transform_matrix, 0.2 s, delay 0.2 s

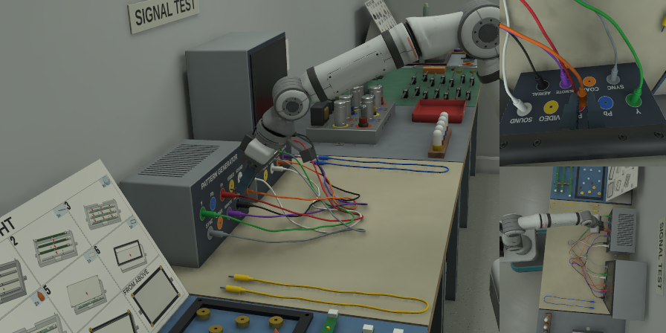R 688 41 133, 51 -8 -86, 16 99 0, 11. Camera 380 1316 631, 21 -92 -33, -98 -20 -7
matrix: -0.847 0.162 0.506 0.688 0.140 0.987 -0.081 0.041 -0.512 0.002 -0.859 0.133; gripper: 0.011

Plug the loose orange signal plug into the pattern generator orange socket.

matrix: -0.849 0.143 0.508 0.699 0.125 0.990 -0.070 0.054 -0.513 0.004 -0.858 0.079; gripper: 0.000
